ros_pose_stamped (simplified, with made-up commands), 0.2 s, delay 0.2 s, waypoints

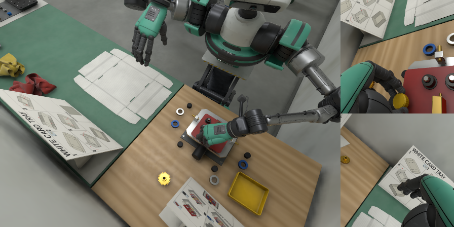R 463 -179 359, 0 0 -100, 100 0 0, 96, tips 15 -12 123, 21 106 124, 4 106 125, -13 107 122, -28 104 102. L 526 112 108, -1 1 -100, -49 87 1, 20, tips 15 -29 124, 24 -63 126, 6 -65 125, -10 -40 61, -21 -40 55. Base. Camera 833 103 766, -42 -24 -87, -54 84 3
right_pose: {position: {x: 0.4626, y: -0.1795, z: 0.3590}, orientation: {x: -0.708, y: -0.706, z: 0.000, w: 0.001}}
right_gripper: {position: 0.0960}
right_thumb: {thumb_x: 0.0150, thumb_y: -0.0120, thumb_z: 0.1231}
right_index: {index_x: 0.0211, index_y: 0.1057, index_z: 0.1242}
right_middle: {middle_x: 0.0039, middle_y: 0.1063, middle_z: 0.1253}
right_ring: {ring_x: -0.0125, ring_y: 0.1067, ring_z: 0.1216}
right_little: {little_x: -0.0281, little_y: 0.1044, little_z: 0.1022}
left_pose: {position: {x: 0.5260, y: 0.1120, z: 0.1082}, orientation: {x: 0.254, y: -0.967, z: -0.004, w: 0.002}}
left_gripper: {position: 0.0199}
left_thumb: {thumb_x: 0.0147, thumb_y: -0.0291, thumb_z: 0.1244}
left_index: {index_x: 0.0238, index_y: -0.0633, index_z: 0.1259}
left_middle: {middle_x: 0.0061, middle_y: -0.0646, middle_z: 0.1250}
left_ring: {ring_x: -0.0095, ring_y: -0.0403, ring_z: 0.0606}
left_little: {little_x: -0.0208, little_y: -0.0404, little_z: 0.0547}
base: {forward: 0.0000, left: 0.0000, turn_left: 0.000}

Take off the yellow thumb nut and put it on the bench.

right_pose: {position: {x: 0.4626, y: -0.1787, z: 0.3595}, orientation: {x: -0.708, y: -0.707, z: 0.000, w: 0.000}}
left_pose: {position: {x: 0.5260, y: 0.1120, z: 0.1082}, orientation: {x: 0.626, y: -0.780, z: -0.006, w: 0.004}}
left_gripper: {position: 0.0054}
left_thumb: {thumb_x: 0.0177, thumb_y: -0.0454, thumb_z: 0.1196}
left_index: {index_x: 0.0220, index_y: -0.0530, index_z: 0.1230}
left_middle: {middle_x: 0.0060, middle_y: -0.0561, middle_z: 0.1215}
left_ring: {ring_x: -0.0095, ring_y: -0.0413, ring_z: 0.0567}
left_little: {little_x: -0.0209, little_y: -0.0406, little_z: 0.0520}
base: {forward: 0.0004, left: 0.0002, turn_left: 0.000}
